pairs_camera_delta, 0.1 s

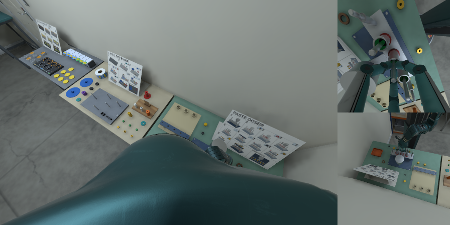R 259 292 662, 0 49 87, -100 -2 2, 9, tips 0 -14 152, 12 7 152, -10 6 152. Base. Camera 902, 0 -49 -87

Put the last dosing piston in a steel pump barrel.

position x=+0 y=-10 z=-17 rotation rx=+0.0 ry=+0.0 rz=+0.0 grip=+14 thumb thumb_x=+0 thumb_y=-8 thumb_z=+0 index index_x=+7 index_y=+4 index_z=+0 middle middle_x=-9 middle_y=+6 middle_z=+0 | base forward=+0 left=+0 turn_left=+0.0
